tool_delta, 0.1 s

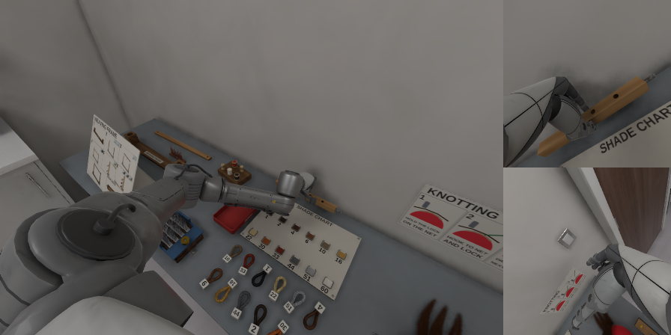R 640 224 -43, -21 42 88, 91 42 1, 104, tips 9 -10 133, 25 112 135, 7 113 135, -11 113 131. L 226 698 615, 13 98 16, -60 21 -78, 9, tips 16 -33 134, 16 -67 135, 7 -49 67, -11 -46 60. Base. Head 37 42. Camera 746, 0 67 75, 100 0 0

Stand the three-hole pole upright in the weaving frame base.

R500500500500500500500 L491508479497501497491t503473490i504524491m500500500r500500500 B500500500
